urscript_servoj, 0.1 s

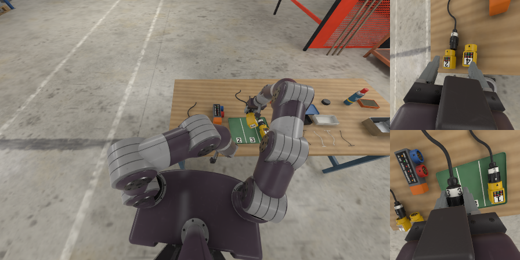R joints 14 50 12 72 14 33 -27, 603 -293 1019, 26 7 -96, 4 -100 -6, 39. L joints -58 16 63 75 119 -51 -85, 371 -22 1009, 55 42 -73, -8 -84 -54, 72. Torso joints 827. Camera 11 5 1688, 52 6 -85, 10 -99 0
servoj([0.2417, 0.8683, 0.2060, 1.2619, 0.2440, 0.5740, -0.4644]) # right
rq_move(150) # right
servoj([-1.0175, 0.2748, 1.1048, 1.3093, 2.0698, -0.8967, -1.4869]) # left
rq_move(60) # left
set_torso([0.827])

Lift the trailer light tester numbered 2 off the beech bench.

servoj([0.2891, 0.9972, 0.1662, 1.1285, 0.1750, 0.6437, -0.5173]) # right
rq_move(255) # right
servoj([-0.9350, 0.1243, 1.2324, 1.4073, 1.9577, -0.7100, -1.3260]) # left
